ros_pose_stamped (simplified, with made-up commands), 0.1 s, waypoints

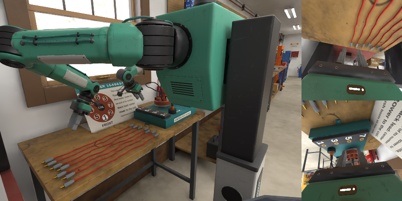R 534 -125 183, 8 -63 -77, 100 7 4, 34. L 547 318 130, 1 55 -84, -100 -2 -2, 34. Base. Camera -236 604 446, 66 -71 -26, -74 -67 -3
right_pose: {position: {x: 0.5338, y: -0.1252, z: 0.1829}, orientation: {x: 0.646, y: 0.685, z: -0.216, w: 0.259}}
right_gripper: {position: 0.0343}
left_pose: {position: {x: 0.5472, y: 0.3183, z: 0.1300}, orientation: {x: -0.687, y: 0.668, z: 0.196, w: 0.208}}
left_gripper: {position: 0.0341}
base: {forward: 0.0000, left: 0.0000, turn_left: 0.000}

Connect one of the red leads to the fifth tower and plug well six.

right_pose: {position: {x: 0.5392, y: -0.0833, z: 0.1401}, orientation: {x: 0.627, y: 0.689, z: -0.238, w: 0.276}}
left_pose: {position: {x: 0.5462, y: 0.3773, z: 0.1135}, orientation: {x: -0.673, y: 0.664, z: 0.228, w: 0.235}}
base: {forward: 0.0004, left: 0.0005, turn_left: 0.000}
